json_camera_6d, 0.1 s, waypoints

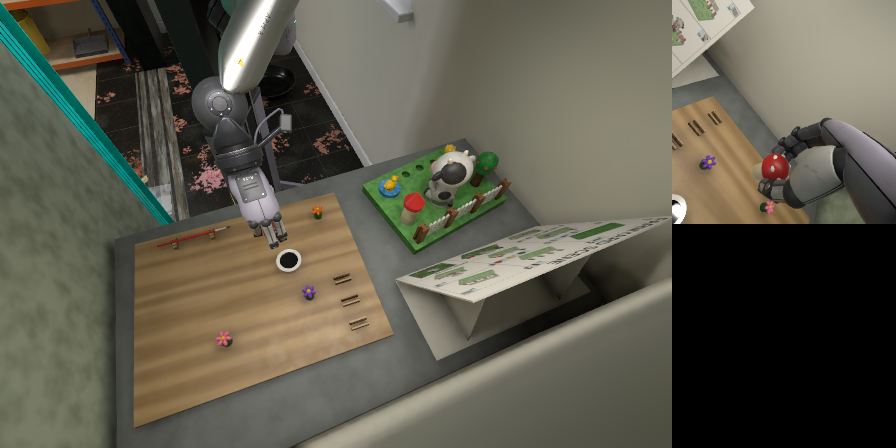R -104 9 514, 0 55 84, 40 77 -50, 26, tips 12 18 105, 20 56 105, 5 57 106, -8 36 48. Base. Camera 702, 1 -54 -84
{"arm": {"position": [-0.104, 0.009, 0.514], "rotation": [0.918, -0.330, 0.220, 0.397, 0.770, -0.500], "gripper": 0.026, "thumb": [0.012, 0.018, 0.105], "index": [0.020, 0.056, 0.105], "middle": [0.005, 0.057, 0.106], "ring": [-0.008, 0.036, 0.048]}, "base": [0.000, 0.000, 0.000]}

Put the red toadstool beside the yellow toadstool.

{"arm": {"position": [-0.019, -0.024, 0.533], "rotation": [0.814, -0.488, 0.314, 0.580, 0.680, -0.448], "gripper": 0.012, "thumb": [0.014, 0.030, 0.102], "index": [0.019, 0.050, 0.103], "middle": [0.005, 0.051, 0.104], "ring": [-0.008, 0.035, 0.048]}, "base": [-0.001, 0.000, 0.000]}
